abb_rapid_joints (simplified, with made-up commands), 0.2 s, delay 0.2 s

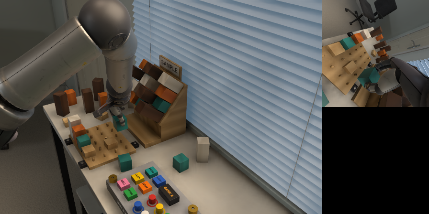R joints 130 18 31 119 27 -1 -114, 425 31 841, 23 -2 -97, 7 100 0, 31, tips 13 17 104, 20 61 105, 5 61 105, -9 36 47. Torso joints 706. Base. Camera 73 -740 1390, 47 71 -51, 83 -55 0
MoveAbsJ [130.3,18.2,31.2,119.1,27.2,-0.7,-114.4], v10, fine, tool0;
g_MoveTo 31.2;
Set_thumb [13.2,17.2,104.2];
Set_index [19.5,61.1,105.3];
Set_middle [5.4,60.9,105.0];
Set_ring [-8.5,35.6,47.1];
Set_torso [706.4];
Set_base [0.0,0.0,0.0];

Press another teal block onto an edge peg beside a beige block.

MoveAbsJ [119.5,15.8,34.5,112.0,23.8,1.0,-116.2], v300, fine, tool0;
g_MoveTo 16.2;
Set_thumb [13.7,31.1,101.5];
Set_index [18.7,53.7,104.0];
Set_middle [5.2,53.1,102.9];
Set_ring [-8.5,35.7,47.0];
Set_base [0.0,0.1,0.0];
